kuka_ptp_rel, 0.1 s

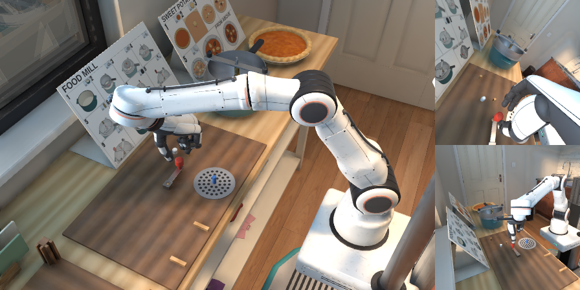R joints -25 28 72 -76 133 84, 596 126 101, 0 0 -100, -32 -95 0, 34, tips 21 38 177, 34 94 178, 9 94 178, -14 57 94, -30 56 85. Torso joints 368. Camera 67 851 999, 34 -63 -70, -88 -47 -1

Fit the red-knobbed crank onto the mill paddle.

PTP_REL {A1 0.06, A2 0.20, A3 0.41, A4 0.70, A5 -0.98, A6 0.88}
